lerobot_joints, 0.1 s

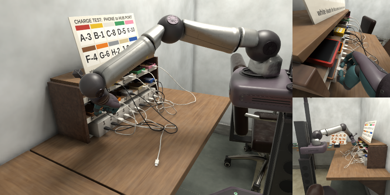R joints -24 78 47 51 96 -100 -1, 613 287 106, 49 -12 -87, -23 -97 0, 2, tips 17 35 106, 19 58 108, 6 46 63, -10 43 56, -22 42 51. Torso joints 743. Base. Camera 112 922 479, 40 -84 -37, -91 -41 -5
{"j1.pos": -23.7, "j2.pos": 77.5, "j3.pos": 46.9, "j4.pos": 51.3, "j5.pos": 96.0, "j6.pos": -100.1, "j7.pos": -1.0, "grip.pos": 2, "thumb_x.pos": 16.7, "thumb_y.pos": 34.9, "thumb_z.pos": 106.5, "index_x.pos": 18.8, "index_y.pos": 57.6, "index_z.pos": 108.3, "middle_x.pos": 6.3, "middle_y.pos": 45.5, "middle_z.pos": 62.7, "ring_x.pos": -9.7, "ring_y.pos": 43.1, "ring_z.pos": 56.3, "little_x.pos": -21.8, "little_y.pos": 42.0, "little_z.pos": 50.9, "t1.pos": 742.7, "forward.pos": 0.0, "left.pos": 0.0, "turn_left.pos": 0.0}

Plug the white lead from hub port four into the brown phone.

{"j1.pos": -23.9, "j2.pos": 78.1, "j3.pos": 46.7, "j4.pos": 49.5, "j5.pos": 96.0, "j6.pos": -100.2, "j7.pos": -1.9, "grip.pos": 0, "thumb_x.pos": 20.9, "thumb_y.pos": 56.2, "thumb_z.pos": 93.0, "index_x.pos": 22.9, "index_y.pos": 36.4, "index_z.pos": 92.3, "middle_x.pos": 6.3, "middle_y.pos": 45.5, "middle_z.pos": 62.6, "ring_x.pos": -9.8, "ring_y.pos": 43.2, "ring_z.pos": 56.2, "little_x.pos": -21.4, "little_y.pos": 41.9, "little_z.pos": 51.0, "t1.pos": 742.7, "forward.pos": 0.2, "left.pos": 0.0, "turn_left.pos": 0.0}
